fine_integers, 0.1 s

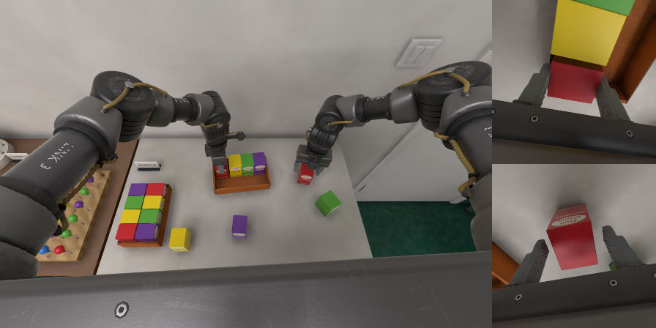R 521 -257 64, 0 0 -100, -25 -97 0, 73. L 565 67 67, -1 0 -100, -100 -7 1, 57. Base. Head -3 58. Camera 119 -4 775, 53 -3 -85, -6 -100 0
52141,-25732,6422,-31154,3968,-7,7307,56503,6682,6739,22909,-21420,-67,5676,0,0,0,-557,10135

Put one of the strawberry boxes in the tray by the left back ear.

52161,-25744,6500,-31154,3964,-8,4407,56521,6671,6719,22909,-21423,-66,7276,3,0,4,-568,10112
